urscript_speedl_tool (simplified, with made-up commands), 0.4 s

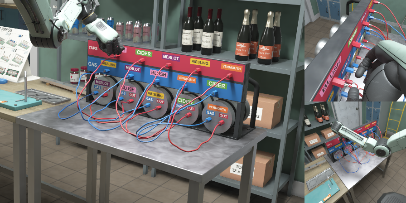R -156 297 1890, 14 88 45, 83 14 -54, 12, tips 22 35 129, 23 79 131, 8 52 89, -13 49 80. Base. Camera 558, 2 25 97, 100 -7 0

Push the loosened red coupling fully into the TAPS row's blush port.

speedl(in_tool([-0.022, -0.004, -0.099, 0.00, 0.00, 0.00]), a=5)
rq_move(229)
set_thumb([0.000, 0.000, 0.000])
set_index([0.000, -0.003, 0.000])
set_middle([0.000, 0.000, 0.000])
set_ring([0.000, 0.000, 0.000])
set_base([0.000, 0.000, 0.000])
